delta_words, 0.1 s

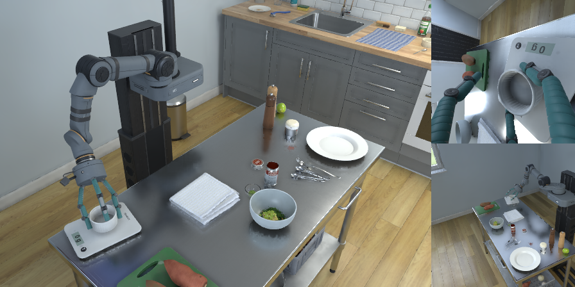R -348 938 892, 37 65 -66, -92 37 -14, 102. Base. Camera 1009, 1 57 82, 100 -1 0

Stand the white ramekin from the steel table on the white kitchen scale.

R left 1 down 4 near 1 tipaway 0 close 12 B500500500
